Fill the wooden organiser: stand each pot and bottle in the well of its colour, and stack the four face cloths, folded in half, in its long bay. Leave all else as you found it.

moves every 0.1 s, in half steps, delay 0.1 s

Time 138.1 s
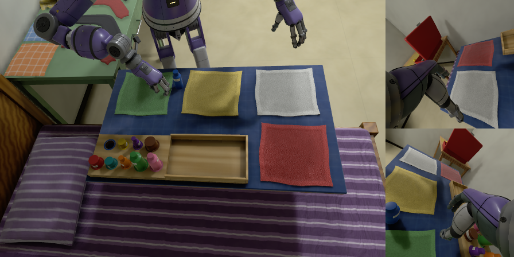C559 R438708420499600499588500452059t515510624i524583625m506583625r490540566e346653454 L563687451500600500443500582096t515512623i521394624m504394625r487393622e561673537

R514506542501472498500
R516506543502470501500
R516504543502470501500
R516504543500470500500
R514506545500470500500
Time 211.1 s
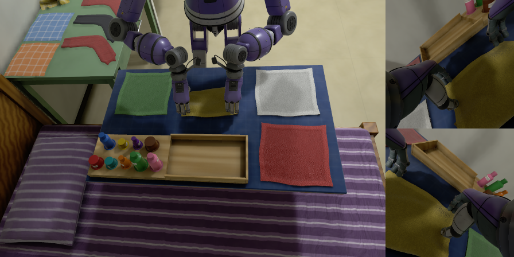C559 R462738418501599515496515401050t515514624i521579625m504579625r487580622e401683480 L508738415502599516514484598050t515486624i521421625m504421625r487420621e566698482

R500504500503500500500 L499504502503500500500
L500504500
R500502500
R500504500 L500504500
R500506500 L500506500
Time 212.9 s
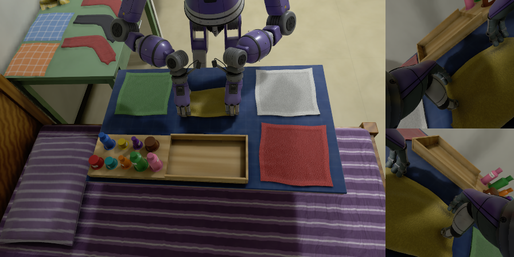C559 R462742418501599517496517402050t515514624i521579626m504579625r487580622e403684480 L508742416503599517514483598050t515486624i521421625m504421625r487420621e565698483

L501502496
R500502493 L500502490
R499502487i500503500m500502501 L499502484i500498500
R498502482 L500502480i500497500m500498501
R498502479 L499502477
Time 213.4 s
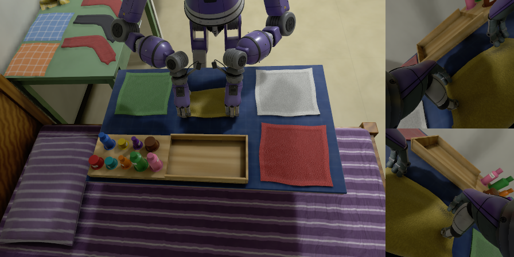C559 R462742416501599517496517402048t515514624i521577626m504578625r487580622e403684479 L508742413503598517514483598049t515486624i521423625m504422625r487420621e565698481

R498502476i501505500 L499502474i500496500
R498502476 L499502474
R498502476i501505500m500503501e503492482 L499502474
R498502476 L499502474i500496501m500497501
R496502478i500505500 L499502474m500496501
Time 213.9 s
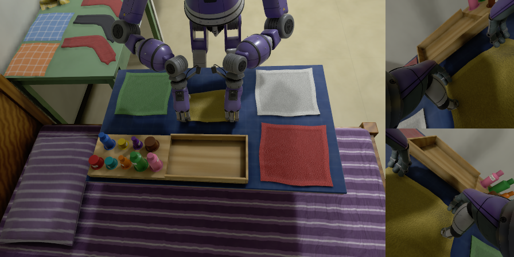C559 R462742411501599517496517402050t515514624i521579625m504578626r487580622e404683476 L508742407503598517514483598050t515486624i521421625m504422625r487420621e562698477

R497502480m500503500 L499502477
R497502480m500504500 L500502480
R498502482 L500502483
R498502486i500503500 L499504484m501497500
R498502489 L499504487
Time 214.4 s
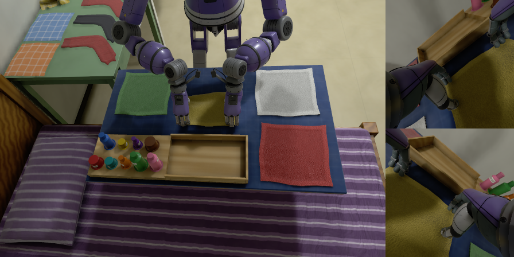C559 R461742406501598517496517402051t515514624i521580625m504580625r487580622e406682473 L507742402503598517514483598050t515486624i521421626m504421626r487420621e560697473

R499502492 L500504493i500496500m500497500
L501504496
Ri500502500 L501502496
hold
hold
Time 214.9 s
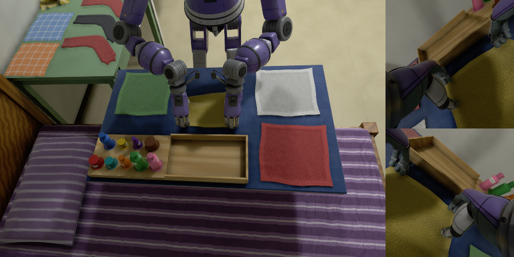C559 R461742405501599517496517402051t515514624i521580625m504580625r487580622e406682473 L507742401503598517514483598051t515486624i521420626m504420625r487420621e560696472

R500502497m499502501
Ri499501501
hold
Lm499499500
R498504499499500502500 L500504500498500499500
R498504499496500502500i500502500m500502500 L500504500496500499500
R499506502492500501500 L502506501492500501500i501497499
R499508502490500500500m501502500 L502508501489500502500
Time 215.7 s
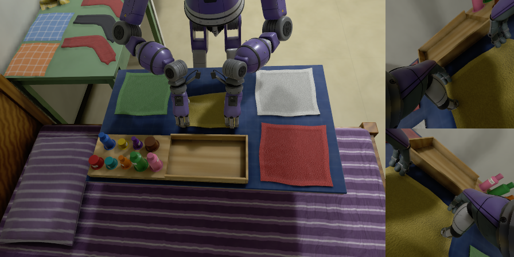C559 R461742405500599514496514401050t515514624i521579626m503580625r487580622e406682473 L507742400503599514514485598051t515486624i521420626m504420625r487420621e560697473

R499508502487500501500 L500508503486500502500m500500501
R499508502484500501500 L500508503484500501500
R500508503486500499500i501502500 L502506504486500502500i500498501
R500508503488500499500 L502506504489500502500i500499501m501499501e514502515
R499506502492500501500i501503499 L500506503492500501500
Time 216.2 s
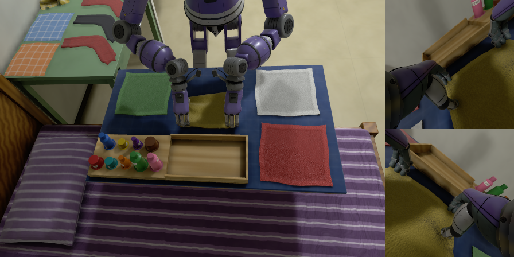C559 R461744405500600501496501400050t515514624i521579626m504580625r487580622e405684478 L507743401500600501514499599052t515486624i522419625m504420626r487420621e562698479

R500506500
Rm500501501 L500506500i499500500
R498506499498500499500 Lm500499500
Ri500500501 Lt500499501i499501501
Ri499498501
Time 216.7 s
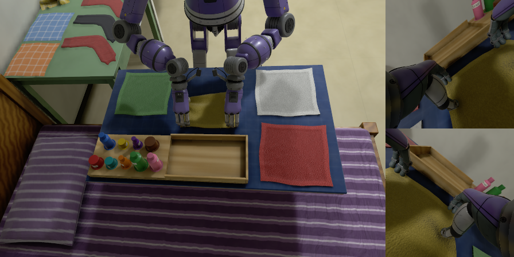C559 R461744405500600498496498400052t515514624i522581625m504580626r487580622e405685479 L507744401500600498514502599052t515486624i521419625m504421626r487420621e564698480

Rt500502500i499497500m500498500r500498500 Lt501497501i500503500m500501500r500502500
Rt501505500r500495500 Lt501495499m500502499r500506500
Rt501513499i500494500m500496499r500495500 Lt501487498i500507499m500505499
Rt502521496i500490499m500494498r500496500 Lt502480497i500510499m500506499
Rt502523495i500488498m500492498r500497500 Lt502480496i500511498m500507499r500502500
Rt501517496i500490498m500492499r500495500 Lt501485497i500510498m500507499r500505500
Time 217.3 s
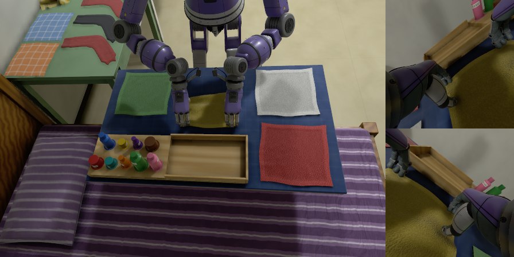C559 R461744405500600498496498400037t515524624i521575625m504576625r487575622e404685479 L507744401500600499514502599037t515477623i521425625m504425625r487426621e564698480

Rt500504500i500495500r500494500 Lt500495499i500505499m500506500r500506500
Rt499496502i500499501r500494500 Lt499502501r500506500
Rt499494503m500498501r500496500 Lt499505502i500500501
Rt499493502i500502500m500500501r500499500 Lt499507502i500499501m500500501r501500500
Rt499490502i500504501m500502501r500504500 Lt499510502i500496501m500497501r500496500
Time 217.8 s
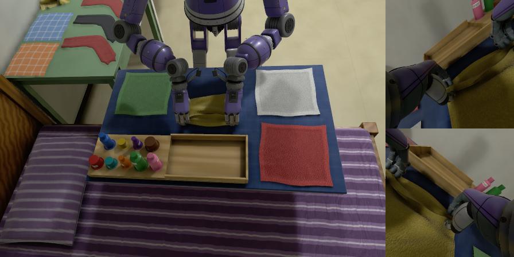C559 R461744405500600498496498400018t516535622i521567624m504568624r487567622e404685479 L507744401500600498514502599019t516466622i521433624m504432624r487433621e564698480

Rt499488502i500506501m500504501r500506500 Lt499511502i500495501m500496501r500494500
Rt499489502m500504501 Lt500510502i500494501r500495500
Rt500490502i500505501m500504501 Lt500509501m500496500
Rt500491501m500504501 Lt500508501i500496500m500496500
Rt500491501 Lt500508501i500496501
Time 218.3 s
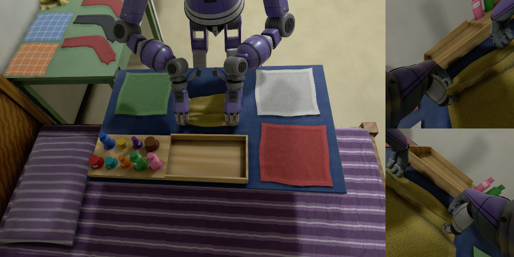C559 R461744405500600498496498400032t515525624i521572625m504571625r487573622e404685479 L507744401500600498514502599032t515475624i521429625m504429625r487427621e564698480

Rt500494501i500499500m500500501r500498500 Lt500503501i501500500m500501501r500502500
Rt500498500m500501500r500497500 Lt500496500i500503500m500501501r500506500
Rt500506499i500496499m500499499r500494500 Lt501489498i500507499m500503500
Rt501511498i500493499m500497499 Lt501484496i499509498m500504498
Rt501514497i500492498m500496499 Lt501484496i500509498m500505498r500502500
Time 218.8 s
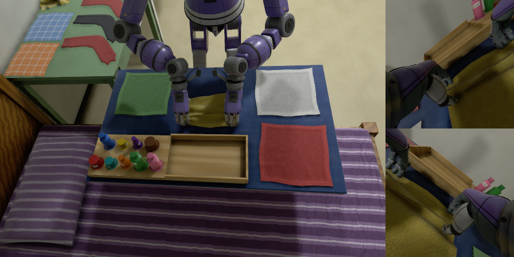C559 R461744405500600498496498400035t515522624i521572626m504573625r487570622e404685479 L507744401500600498514502599032t515475624i521430625m504428626r488432621e564698480

Rt502522494i500488497m500494499 Lt501487496i500508498m500505499r500502500
Rt502521493i499488496m500493498r500498500 Lt501494499i500505499r500502500
Rt501511496i499492498m500495499r500497500 Lt500499501r500503500
Rt500504499i500494499m500497500r500496500 Li500502500m500502500
Rt500502500i500495499 Lm500503500r500503500
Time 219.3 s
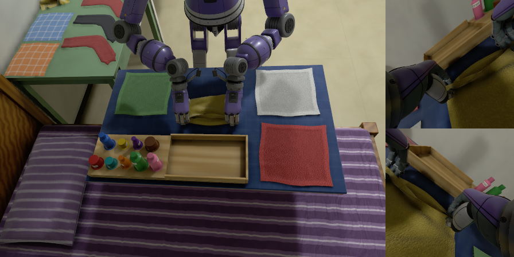C559 R461744405500600498496498400007t516542620i520563624m504565623r487565622e404685480 L507744401500600498514502599009t516459621i521438624m504434624r488436621e564698480

Rt500505499i500493499m500497500r500497500 Lt500498499i500504499m500503500r500503500
Rt501507498i500492498m500496500 Lt500495498i500506499m500504500
Rt501511496i500490497m500495499r500498500 Lt501492497i499508498m500504499r500502500
Rt501515494i499487496m500494498r500498500 Lt502484493i499512496m500506498
Rt502517492i499485495m500493498r500498500 Lt502482492i499513495m500506498r500501500
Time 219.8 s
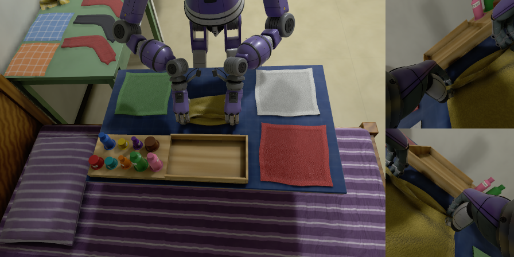C559 R461744405500600498496498400005t516542621i521561624m504563624r487561622e404685480 L507744401500600498514502599005t516458621i521440624m504437624r488440621e564698480

Rt502519492i499484495m500493498 Lt502481491i500514495m500506498r500501500
Rt502520491i499483494m500493498r500498500 Lt502481491i500515495m500506499r500502500
Rt502520490m500492497r500498500 Lt502481491
Rt503521490i500482493r500497500 Li499516494m501506498r500502500
Rm501492497 Lt502480490i498517494m501506498r500502500
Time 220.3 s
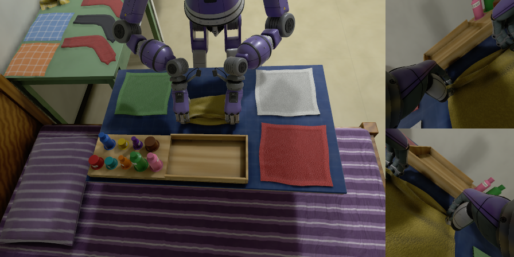C559 R461744405500600498496498400003t516543621i520561625m504561624r487558622e404685479 L507744401500600498514502599001t517456621i522440624m504441624r488442621e564698480

Rm501492497
Rt502522489i499481493m501492497 Lt502479490m500506498
Lm500506498r500501500
Rr500499500 Li499518493
Rm500491497 Lt503478489m500507497r500501500
Lr500501500
Ri498481493 Lt503478489
Rt502523489r500499500
Ri499480492 Li500519493
Ri499480492m501491496
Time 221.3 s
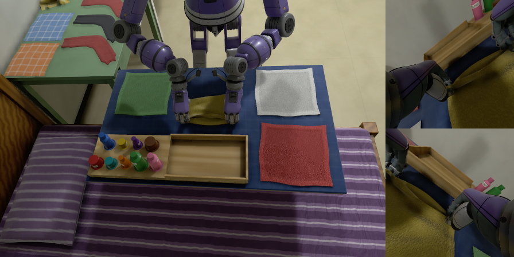C559 R461744405500600498496498400002t517543622i521560626m504559625r487555622e404685479 L507744401500600498514502599000t516456621i520440625m503442624r488445621e564698480

Rt502524488r500499499 Lr500501500
R502500501 L502498501t503477489
R500492503r500499500 L500492503500500500500
R499480504 L500480503498500499500m501507497
R500466503499498502500i500479492 L500464503t502477488i498520492r500501500
R500452503 L500452503497500500500
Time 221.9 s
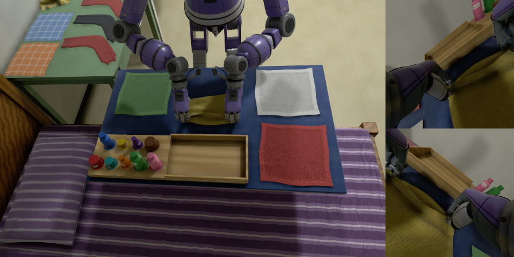C559 R461742406500600498496498400002t516543622i520560626m505559625r487553622e404685480 L507742401500600498514502599000t517456622i521440625m503442624r488446621e564698480

R502444504497500500500e487482491 L500444503497500500500m501507497
R502442504497500500500t502525487m500491496 L502442504497500500500
R500442503497500500500r500499500 L500440503494500501500
R500442503496500499500 L499442504494500501500
R500440503494500501500m500491496 L500442503496500499500
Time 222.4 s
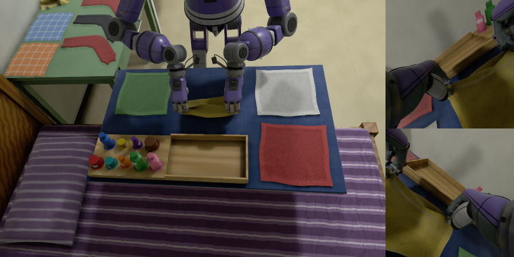C559 R461727407499600495497495400001t517543622i523559626m504558625r488553622e400681478 L507726402499600494514506599000t515456622i518440625m504443624r488447621e566697479

R500442503494500501500 L499442502496500499500
R500442500494500501500 L500440500494500501500
R498442499494500501500e492482484 L500442500494500501500e501492478
R500442497494500501500 L500442497494500501500e500490473
R500446490496500499500 L500446490494500501500t504477488
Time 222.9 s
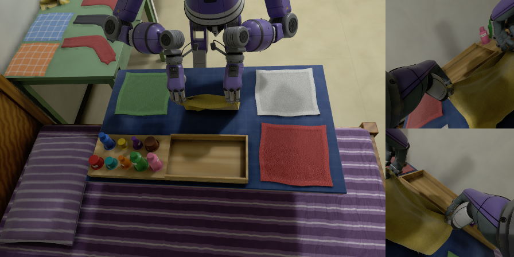C559 R461710407499599489497489401001t517543622i523560626m504558624r488552622e398677475 L507710402499599489514512598000t515456622i518440625m504443624r488447621e566696474

R501450486496500499500 L499448484494500501500
R499450477494500501500 L498450479
R498450472494500501500i497479491 L498452472496500499500
R496454468496500499500 L497454466494500501500
R497456463496500499500 L497456463494500501500
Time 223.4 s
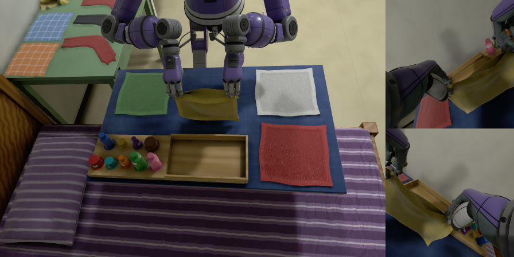C559 R461695402499599484496484401001t517543622i522560626m504558625r488552622e399673469 L507695397498599484514516598000t515456622i518440625m504443624r488447621e563693466

R496460460494500501500 L496460460
R496468458 L498466459497500500500
R496474455496500499500e505480476 L497474456494500501500
R496480450496500499500 L496482450
R494490447497500500500 L496490448497500500500
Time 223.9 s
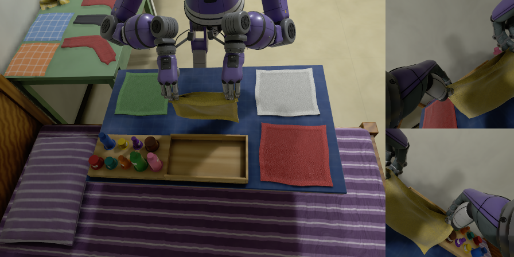C559 R460685389499598480497480402001t516543622i520560626m504558625r488552622e401668461 L506685385498598479514521597000t515456622i518440626m504443624r488447621e558687454

R495496442497500500500 L497496443497500500500
R497502443 L498500442497500500500
R495502442496500499500 L495502442
R495502442 L495502442497498500500
R495502442497500500500 L496502440494498501500
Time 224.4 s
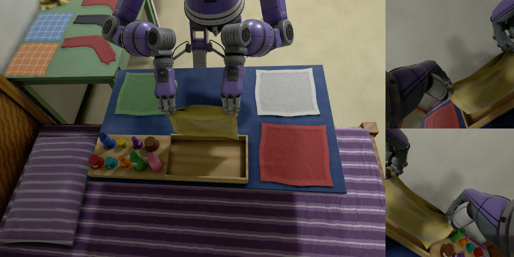C559 R459684374499598478497478402001t516543622i520560626m504558625r488552622e405666456 L504684370498598478514522597000t515456622i518440626m504443624r488447621e555683448

R495502442497500500500 L498502442
R495502442 L498502442
R495502445497500500500 L495502445497500500500
R493502448496500499500e518484481 L496502448e492474477
R494502456e514484483 L497502456497500500500e502470477
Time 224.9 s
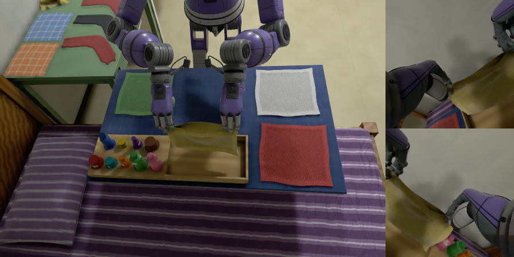C559 R457684358499597477497477403001t516543622i520560626m504558625r488552622e412663450 L503684354497597476513524596000t515456622i518440626m504443624r488447621e550677442

R497502463497500500500 L498500462497500500500e508472479
R498504472 L499502470e502480484
R499500477 L499502477
R499498484 L498500486497500500500
R499502492 L499502492
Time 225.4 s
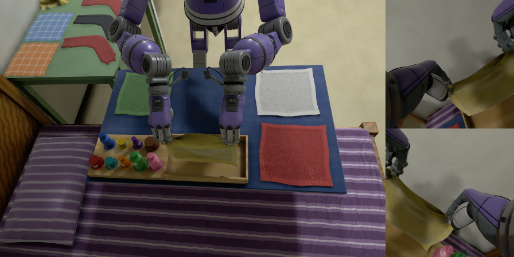C559 R457685349499597476497476403001t516543622i520560626m504558625r488552622e416660445 L502684344497597475513525596000t515456622i518440626m504443624r488447621e549670436

hold
hold
hold
hold
hold
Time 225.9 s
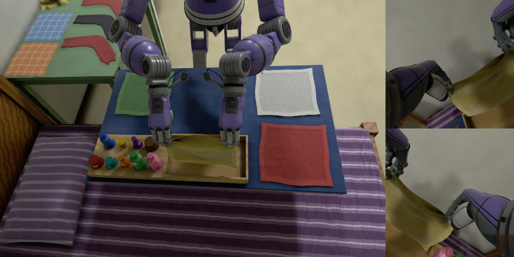C559 R456685348499597475497475403001t516543622i520560626m504558625r488552622e417660445 L502685343497597474513526596000t515456622i518440626m504443624r488447621e549670436

hold
hold
hold
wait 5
R500502497
R498504496497500500500 L501504498
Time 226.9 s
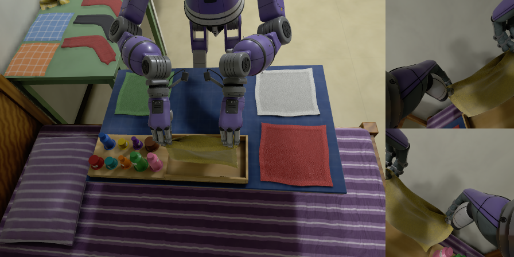C559 R456685348499597475497475403001t516543622i520560626m504558625r488552622e417660445 L502685343497597474513526596000t515456622i518440626m504443624r488447621e549670436

R499506494 L500508497
R497512493 L498512496
R498516489498500499500 L497516493497500500500
R498520486 L499520492
R498522486497502500500 L497522493
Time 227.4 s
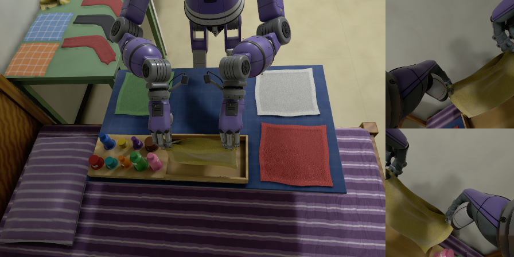C559 R456687346499597474497474404001t516543622i520560626m504558625r488552622e418660445 L502687342497596473513527595000t515456622i518440626m504443624r488447621e548670437

R498522486 L497522493
R497520488497500500500 L497520493497500500500
R497516488496500499500 L499518494
R498516489 L499516494
R499512492497500500500 L499512494
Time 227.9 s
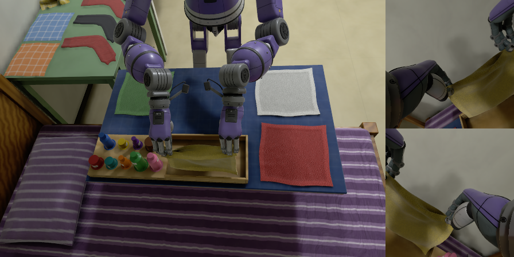C559 R455693341499596472496471404001t516543622i520560626m504558625r488552622e421662445 L501693340497596472513528595000t515456622i518440626m504443624r488447621e547672438

R499510492 L499510494497500500500
R499510494 L500508497
R501504496498500499500m501491496 L500506500
R500502497 L500504500
R499504502 L500504500
